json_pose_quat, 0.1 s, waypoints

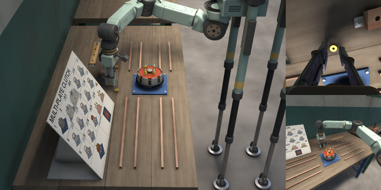R 719 251 37, 0 0 -100, -26 -97 0, 26. Base. Camera 535 1714 1052, 2 -80 -60, -100 -2 -1
{"arm": {"position": [0.719, 0.251, 0.037], "rotation": [0.002, 0.992, -0.130, 0.000], "gripper": 0.026}, "base": [0.000, 0.000, 0.000]}

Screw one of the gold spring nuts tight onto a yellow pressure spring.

{"arm": {"position": [0.719, 0.250, 0.028], "rotation": [0.001, 0.992, -0.125, 0.000]}, "base": [0.001, 0.000, 0.000]}
